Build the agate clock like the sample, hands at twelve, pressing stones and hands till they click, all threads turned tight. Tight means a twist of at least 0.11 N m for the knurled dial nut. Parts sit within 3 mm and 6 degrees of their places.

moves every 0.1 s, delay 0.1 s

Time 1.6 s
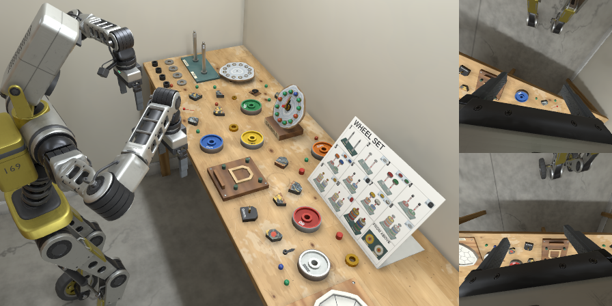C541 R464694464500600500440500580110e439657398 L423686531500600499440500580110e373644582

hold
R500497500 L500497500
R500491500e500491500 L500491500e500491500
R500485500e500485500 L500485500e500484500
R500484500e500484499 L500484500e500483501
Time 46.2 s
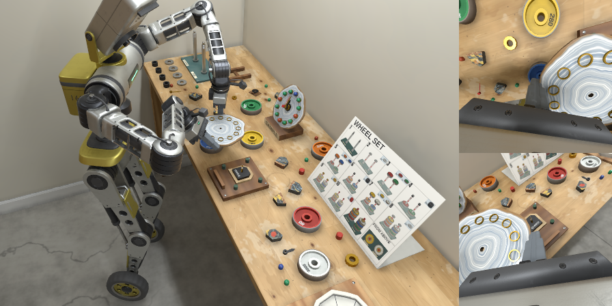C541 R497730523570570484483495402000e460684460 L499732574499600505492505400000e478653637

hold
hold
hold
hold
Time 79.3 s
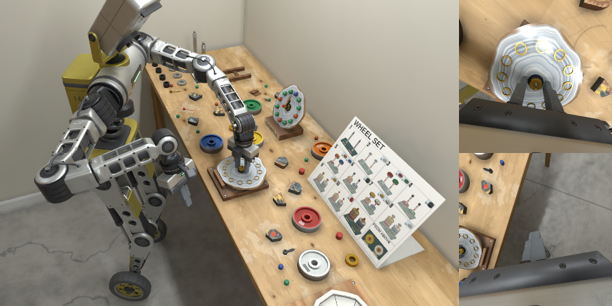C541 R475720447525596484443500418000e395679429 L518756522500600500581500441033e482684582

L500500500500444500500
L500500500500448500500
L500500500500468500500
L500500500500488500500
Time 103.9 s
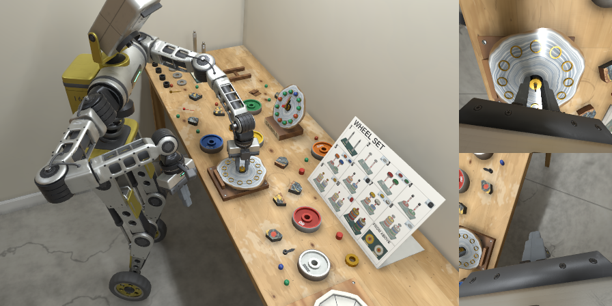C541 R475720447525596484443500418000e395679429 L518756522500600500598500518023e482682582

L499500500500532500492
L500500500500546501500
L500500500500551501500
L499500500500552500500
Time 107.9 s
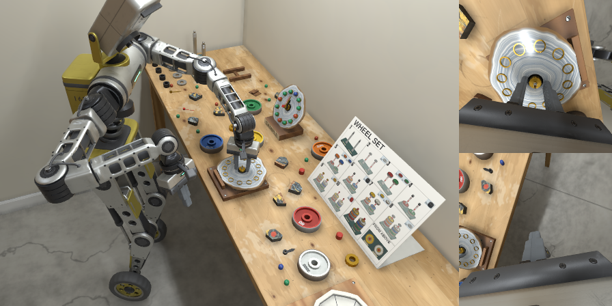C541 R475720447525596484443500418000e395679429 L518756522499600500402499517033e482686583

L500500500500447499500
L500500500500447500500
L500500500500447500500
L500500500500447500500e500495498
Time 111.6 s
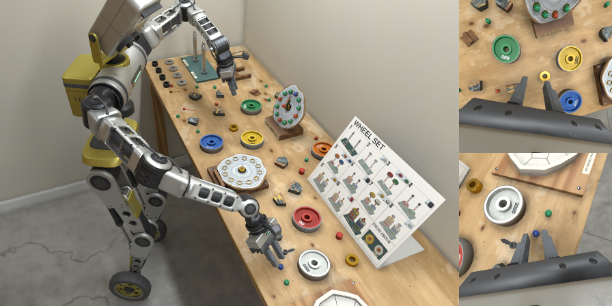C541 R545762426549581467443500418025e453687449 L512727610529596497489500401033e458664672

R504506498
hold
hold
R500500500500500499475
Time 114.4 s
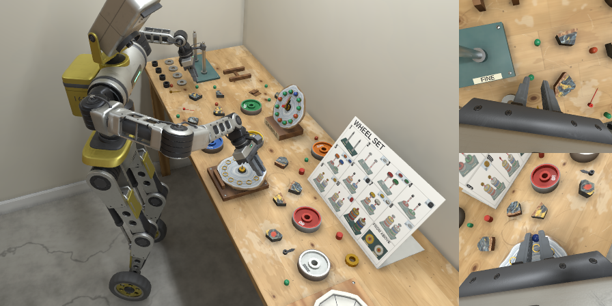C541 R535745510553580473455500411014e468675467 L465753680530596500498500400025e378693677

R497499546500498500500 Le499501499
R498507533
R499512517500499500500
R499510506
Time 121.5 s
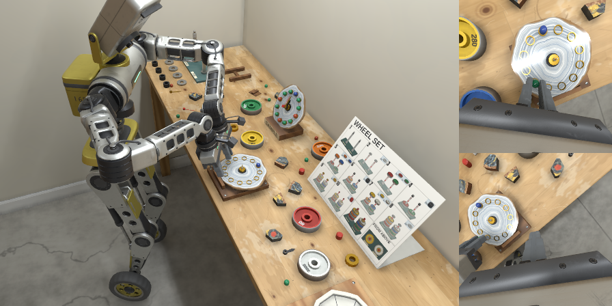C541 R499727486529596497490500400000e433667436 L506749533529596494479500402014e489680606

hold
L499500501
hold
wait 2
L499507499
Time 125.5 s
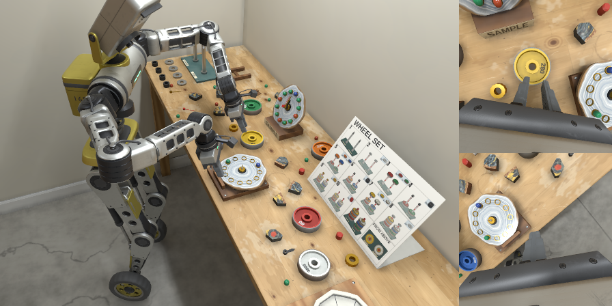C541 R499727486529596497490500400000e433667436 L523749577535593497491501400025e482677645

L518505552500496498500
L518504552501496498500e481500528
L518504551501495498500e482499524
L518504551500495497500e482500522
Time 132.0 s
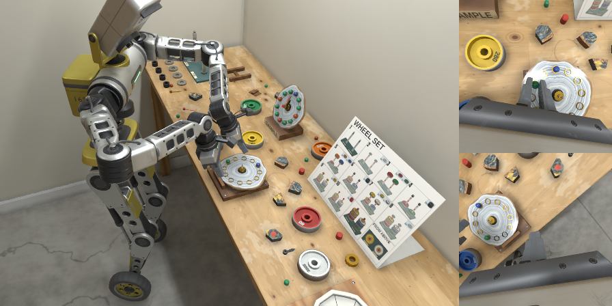C541 R499727486529596497490500400000e433667436 L521747539545589506511500401014e488681606

hold
L500500501
L500502501
L500509501
L500515501
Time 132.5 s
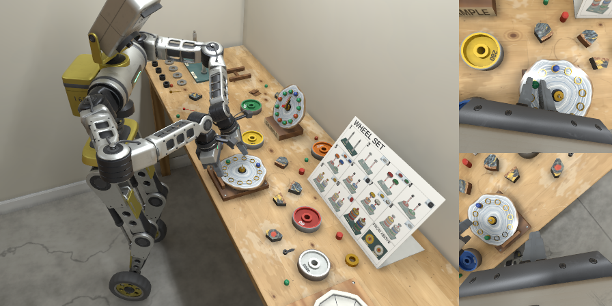C541 R499727486529596497490500400000e433667436 L521748539545589505511500401014e488682605

L500516501
L500514501
L500508500
L500503500500500500510
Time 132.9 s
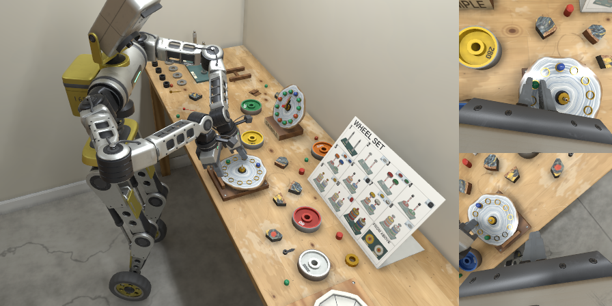C541 R499727486529596497490500400000e433667436 L521754539545589505511500401014e488685605

L499502500500500500507
L500501500
hold
L500498500
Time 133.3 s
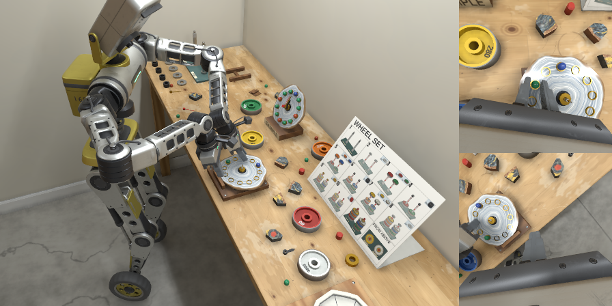C541 R499727486529596497490500400000e433667436 L521755539546589505511500401021e488686605

L500493500
L500487500
L502489500
L503495501500500500479
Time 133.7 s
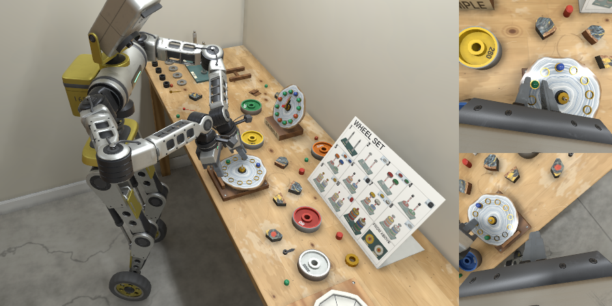C541 R499727486529596497490500400000e433667436 L521752539546589505511500401021e488684605

L503500501
L501502500
L500505500
L499508500
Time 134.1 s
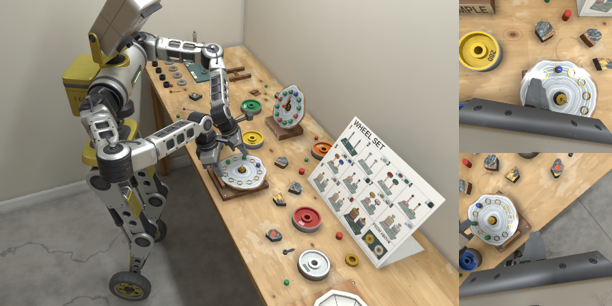C541 R499727486529596497490500400000e433667436 L522751539546589505511500401000e488684606

L500508500
L500511500
L500511500
hold
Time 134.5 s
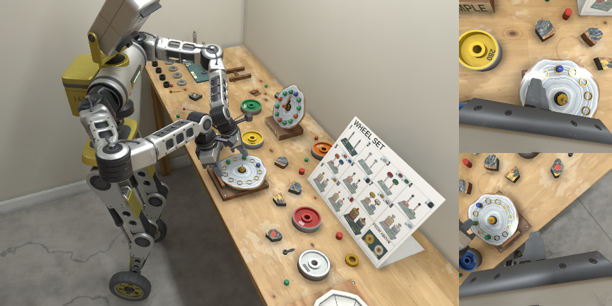C541 R498727486530595497490500400000e433667436 L522752539546588505511500401000e488685605

hold
L500497500
L499485504500500501525e501488507
L496480520e503483522
L489484537
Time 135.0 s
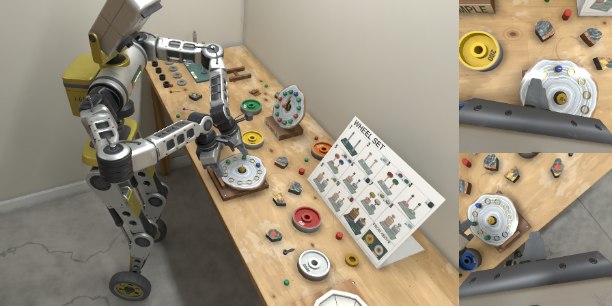C541 R499727486529596497490500400000e433667436 L522750540546589505511500401003e488683606

L486495549
L486499553
L485504555
L485503555e487496552
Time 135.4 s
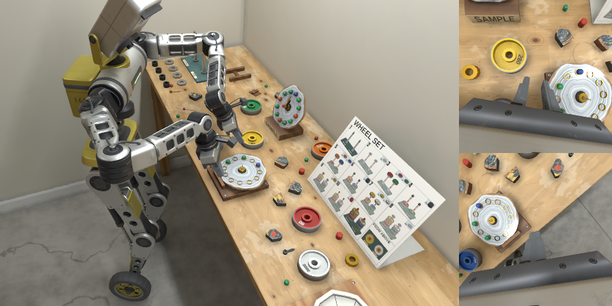C541 R499727486529596497490500400000e433668436 L517746558546589505511500401025e488679625

L485504555e482495551
L485504555500499501500e478495549
L485505555
L485504554
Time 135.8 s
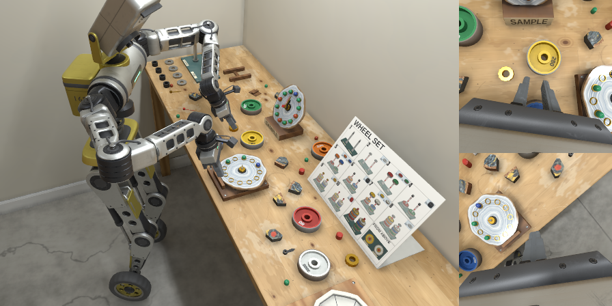C541 R499727486529596497490500400000e433667436 L511748582546589505512500401025e481677648

L484504554
L485504554
L485504555501499500500
L485504555
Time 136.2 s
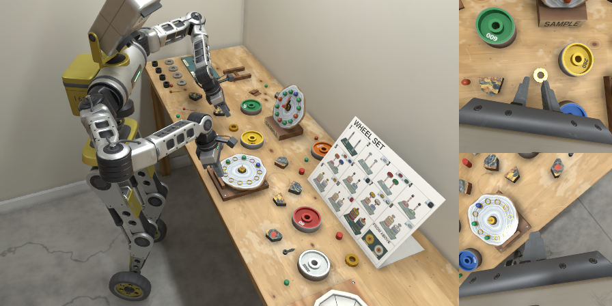C541 R499727486529596497490500400000e433667436 L505749605546589505512500401025e464677669

L485504555
L485504555
L485504555
L484504554
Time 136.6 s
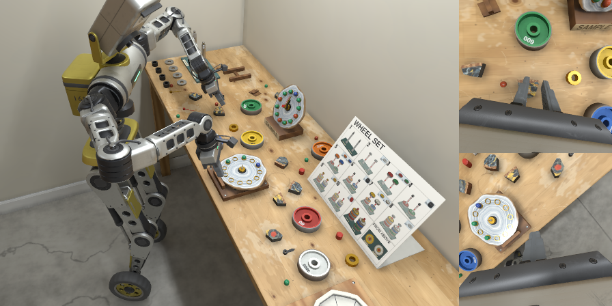C541 R499727486529596497490500400000e433667436 L498751628546589506512500401025e439679684

L485504554e435507506
L485504555e439508501
L485504555500499500500e446507496
L485504555
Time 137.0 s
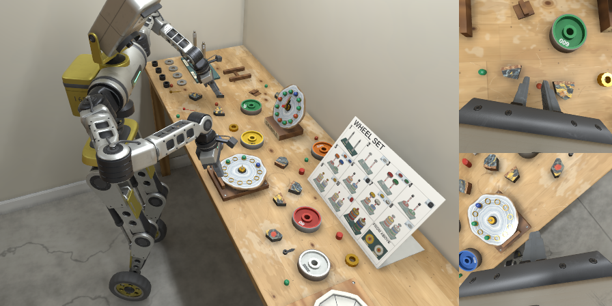C541 R499727486529596497490500400000e433667436 L492753652546589506513500401025e411681688

L486504551
L487504547
L490502537
L493501527
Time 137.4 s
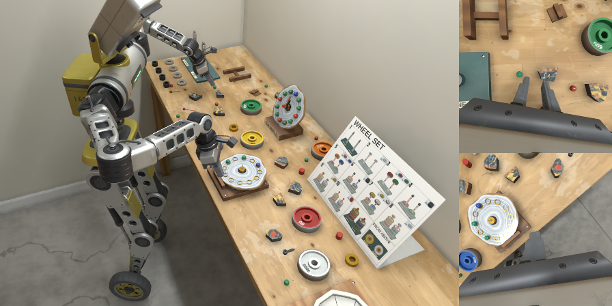C541 R499727486529596497490500400000e433667436 L486754673546589506514500401025e395681685

L496501515
hold
hold
hold
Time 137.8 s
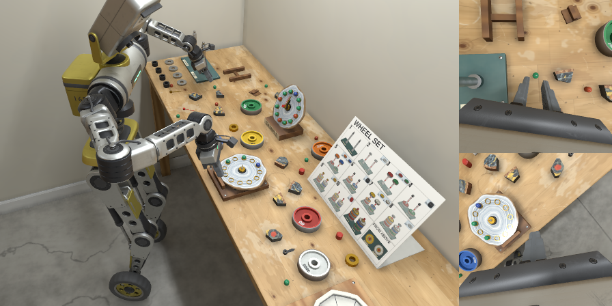C541 R499727486529596497490500400000e433667436 L484755681546589506513500401025e392680685

L504508499
L507515499e512506503
L509519500
L510519501
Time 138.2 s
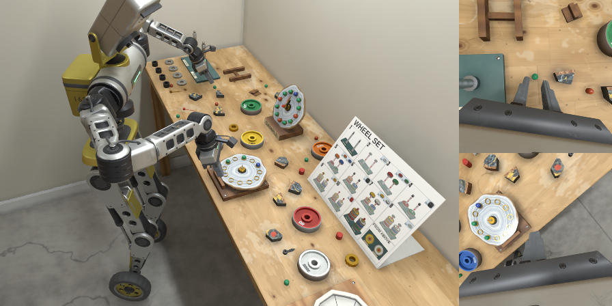C541 R499727486529596497490500400000e433667436 L486758681546589506513500401025e395681685

L508517501
L507513501
L504507500
hold
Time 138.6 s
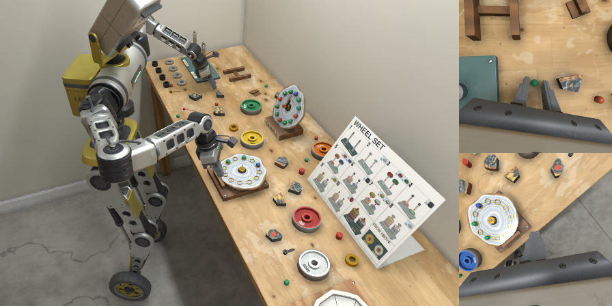C541 R499727486529596497490500400000e433667436 L489765681546589506513500401025e401682687

hold
L500500500500500500475
hold
hold
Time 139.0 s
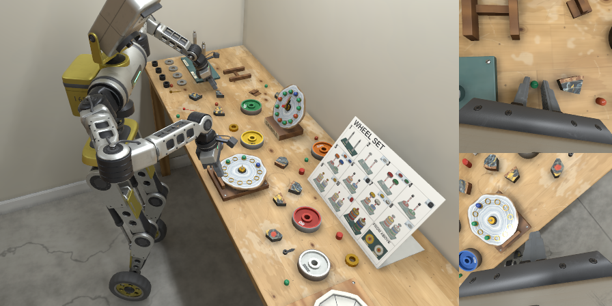C541 R499727486529596497490500400000e433667436 L490766681546589507514500401015e402682687

hold
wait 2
L500487499
L500475495
L501474479500501500500
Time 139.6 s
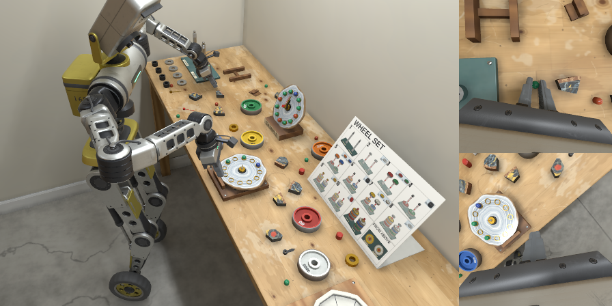C541 R499727486529596497490500400000e433667436 L490762681546589507514500401014e401681687

L504481461500503500500
L505488450500504500500
L505493445500504500500e521503503
L505495444500504500500e530503503
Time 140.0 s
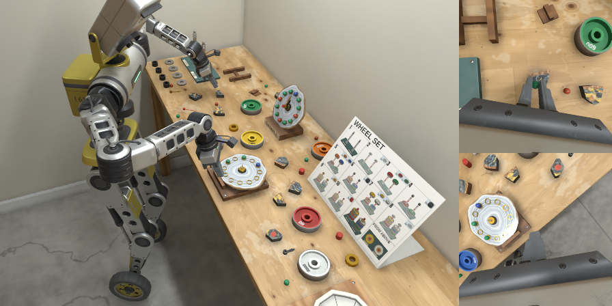C541 R499727486529596497490500400000e433667436 L491755664546589505509500400014e402681687

L506495443499504500500e538499503
L505496443499504500500
L505496443500504500500
L505495444500505500500
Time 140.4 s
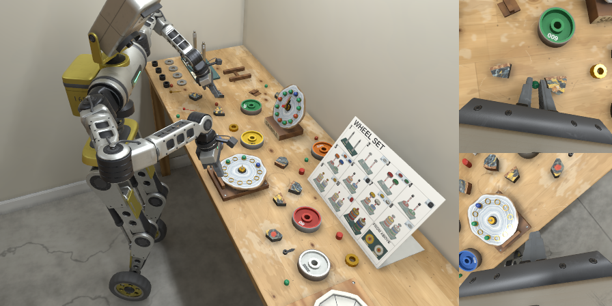C541 R499727486529596497490500400000e433667436 L493753640546589502504500400014e417681688

L505495443499505500500
L505496443499504500500e567493479
L505496443500504500500
L506495444500504500500
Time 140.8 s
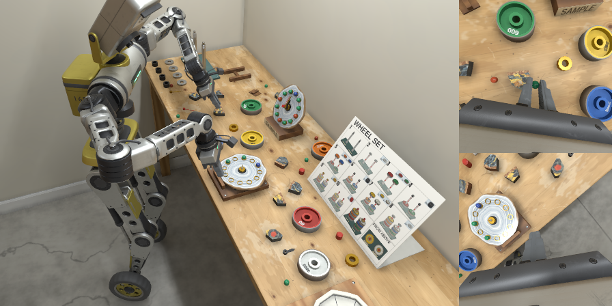C541 R499727486529596497490500400000e433667436 L495751616546589499497500400014e444679682

L505495443499504500500e558496457
L505495443499504500500
L505495443500505500500
L504496443500505501500
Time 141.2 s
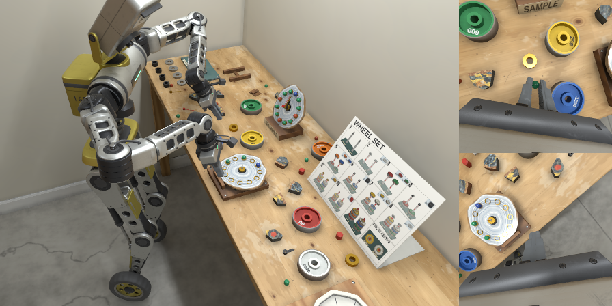C541 R499727486529596497490500400000e433667436 L497749591546589496491500400014e469677665

L505495443500504500500e534501446
L505495443499504500500e528500447
L505495443499505500500e521498446
L505496443500505500500
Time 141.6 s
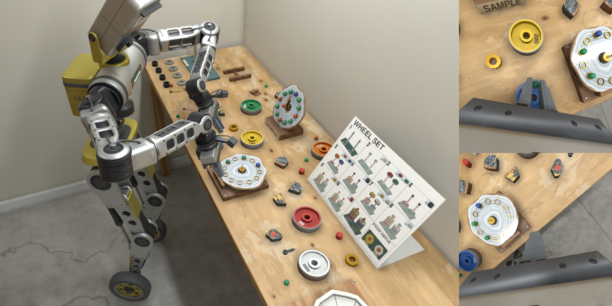C541 R499727486529596497490500400000e433667436 L499747567545589493485500401014e483677642

L505495443500504500500
L504495444499504500500
L505495444499504499500
L505497446500504499500
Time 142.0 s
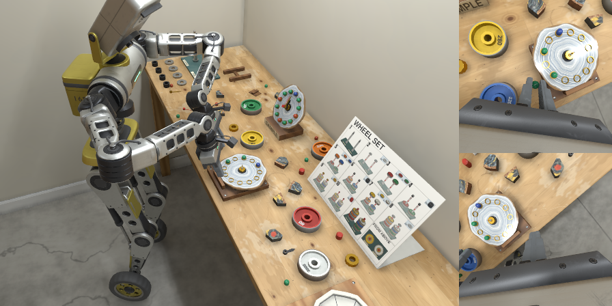C541 R499727486529596497490500400000e433667436 L501745543545589490479500402014e489678620

L504500451500504500500e498501456
L503507466499503500500
L502513482
L501510493
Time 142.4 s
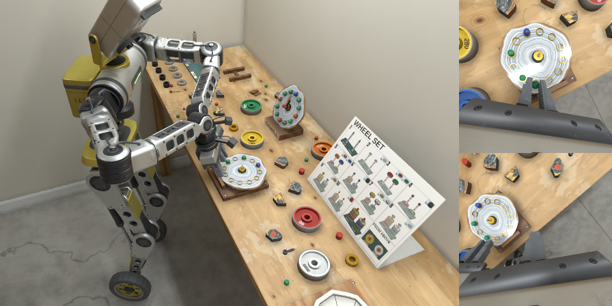C541 R499727486529596497490500400000e433668436 L502746525544589488475500403014e488680601

L500504498500501500500
hold
hold
hold
hold
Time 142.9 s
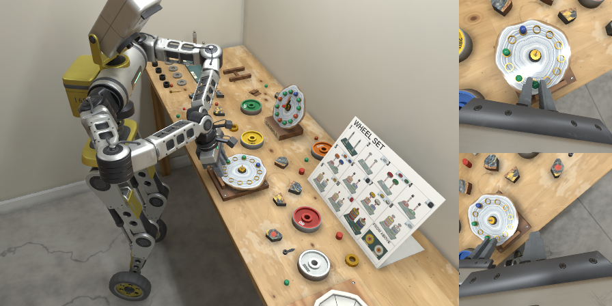C541 R499727486529596497490500400000e433668436 L502748524544589488474500403014e488681600

L500500501
hold
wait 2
L501508501
L502515501
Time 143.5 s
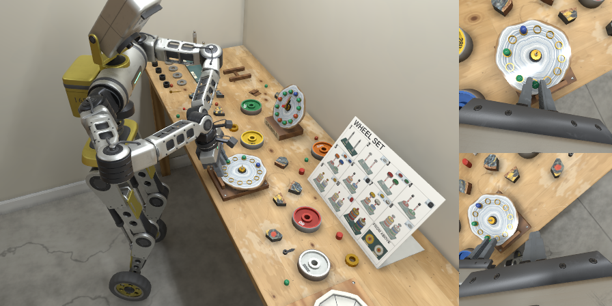C541 R499727486529596497490500400000e433668436 L502748524544589488474500403014e488681600

L501517500
L500512499
L500507500
L500503500500500500510
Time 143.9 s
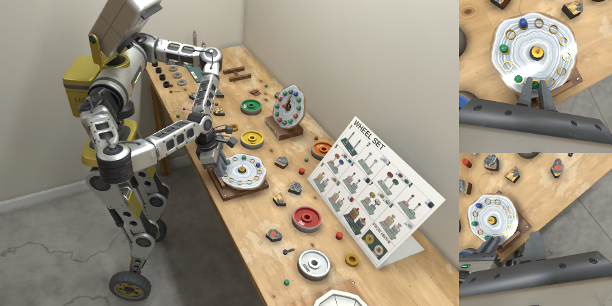C541 R499727486529596497490500400000e433668436 L502755524544589488474500403014e487685599

L500501500500500500507
hold
hold
L500498500
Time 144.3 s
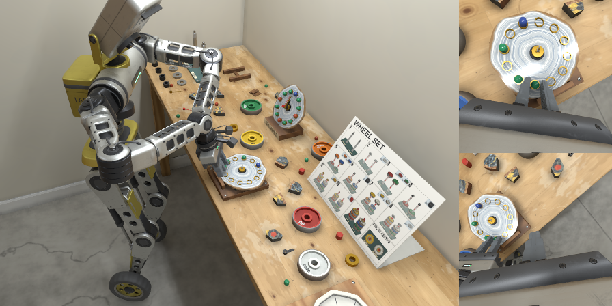C541 R499727486529596497490500400000e433668436 L502755524544589488474500403021e487685599

L500493500
L500488500
L502490500
L503495500500500500479
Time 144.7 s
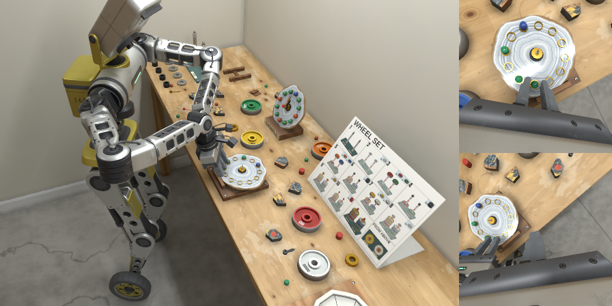C541 R499727486529596497490500400000e433668436 L502752524544589488474500403021e488684600

L502499499
L501502499
L500505500
L500507500
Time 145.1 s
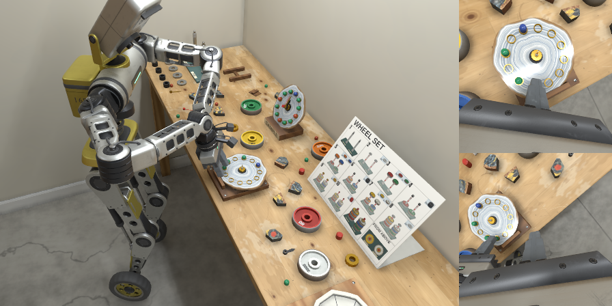C541 R499727486529596497490500400000e433668436 L503751524544589488474500403000e488683600

L500508500
L500510500
L500511500
L500510500
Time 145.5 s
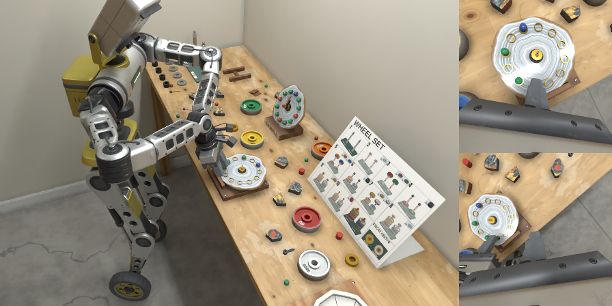C541 R498727486530595497490500400000e433668436 L503752524545588488474500403000e487684600

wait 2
L500498501
L501486504501499501525
L506480518500497500500
L510483534500495499500
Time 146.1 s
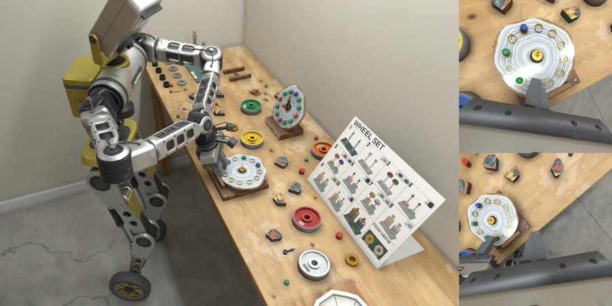C541 R499727486529596497490500400000e433668436 L503750525545589488474500403000e488683600

L513493546500494499500e504490539
L515500551500493498500e501493544
L515504553500493498500e498497545
L514504553501493499500e495498543
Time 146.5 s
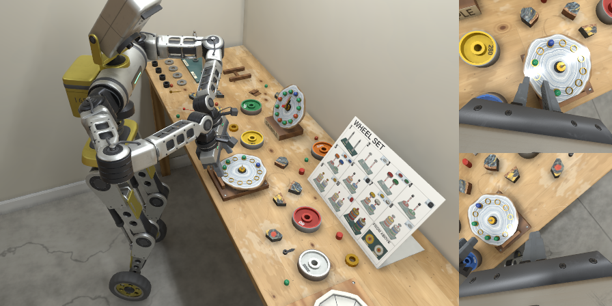C541 R499727486529596497490500400000e433668436 L509746542547588492483500401025e489679616

L514504553501492499500e492498543
L515504552500492499500e490499542
L515504553500493498500e487499540
L514504553501493498500e484498541
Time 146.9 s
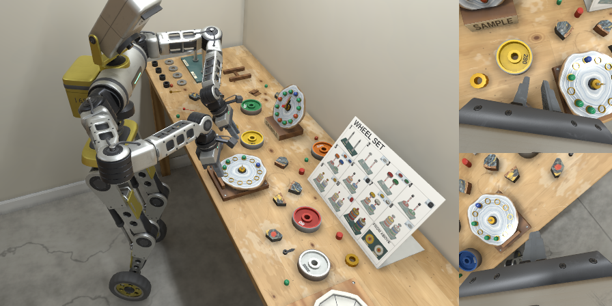C541 R499727486529596497490500400000e433668436 L515748565549587498494501400025e486678635

L514505553501493499500e482500539
L515503552500492499500e480500537
L515503552500492498500e479500534
L514504553501493498500e478499532
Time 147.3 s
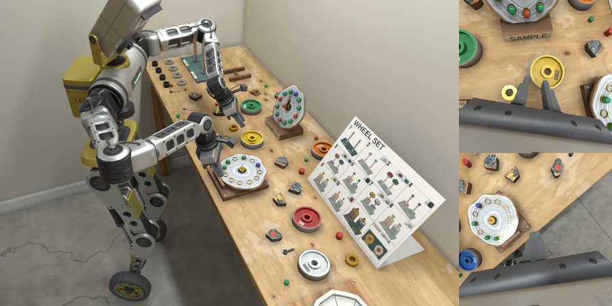C541 R499727486529596497490500400000e433668436 L522749587551586503504501400025e478678652

L514503553501493499500e477499529
L514504553500493499500e477500526
L515504553500492498500
L515503553501492498500
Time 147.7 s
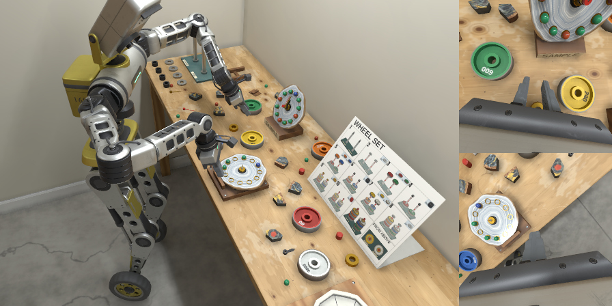C541 R499727486529596497490500400000e433668436 L528751610552585509515501401025e469678665

L514504553501493499500
L514503552500493499500
L514504552500493498500e484500513
L514504553501493498500e487500510
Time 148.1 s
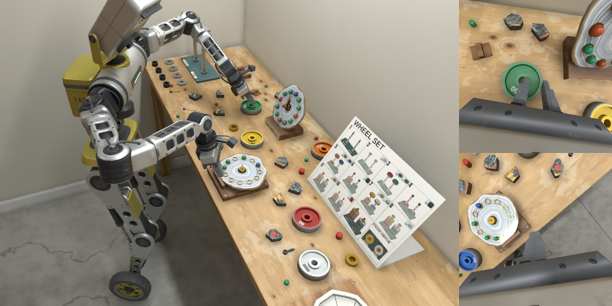C541 R499727486529596497490500400000e433668436 L534752632553584515526501403025e460679673

L514503553501493498500e489500508
L514503553500492498500
L514503553500492498500
L514504551500493499500
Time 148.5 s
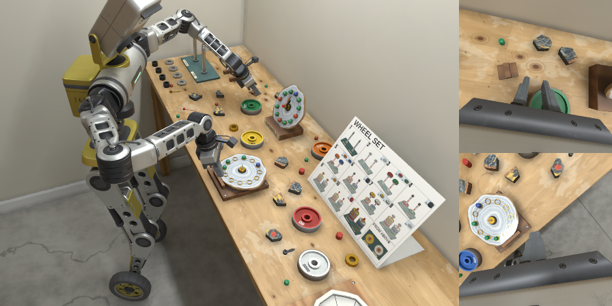C541 R499727486529596497490500400000e433668436 L540754655553582521536501407025e454679677

L513503548501494499500
L511503543501494499500
L509502534500495498500
L507501526500496499500
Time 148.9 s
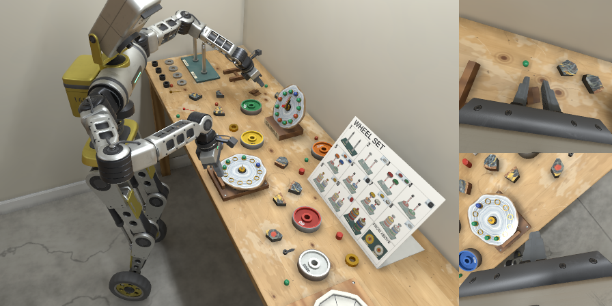C541 R499727486529596497490500400000e433668436 L546755676552581527545500411025e454681677

L504500514
L502500504
hold
hold
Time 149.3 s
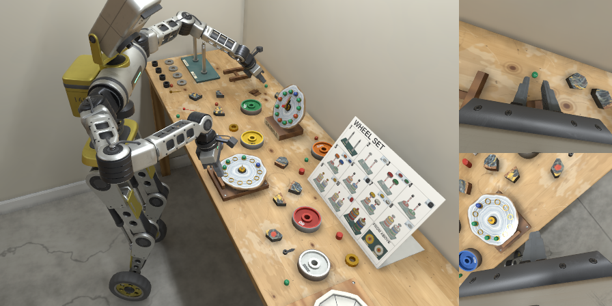C541 R499727486529596497490500400000e433668436 L548756683552581528548500412025e455681676

hold
hold
hold
L499501499
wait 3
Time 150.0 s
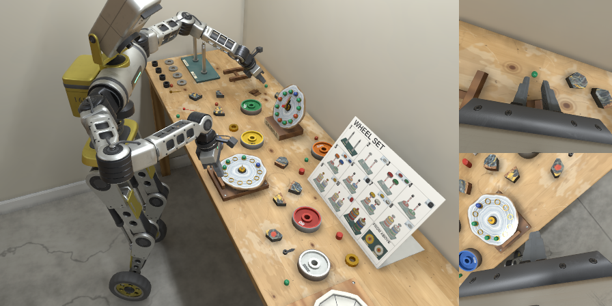C541 R499727486529596497490500400000e433668436 L548756682552581529548500412025e455681676

L505505504e506498496
L510511507
L513515507
L511518507
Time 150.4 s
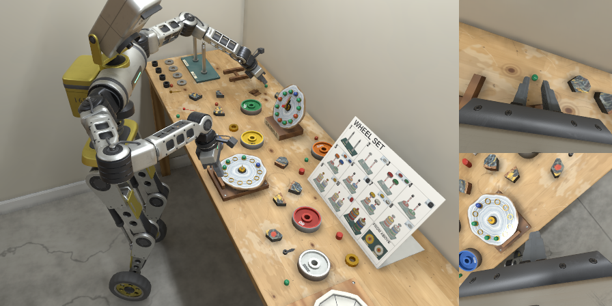C541 R499727486529596497490500400000e433668436 L551759684552581529548500412025e457681675

L510516506
L508512504
L504506502
hold
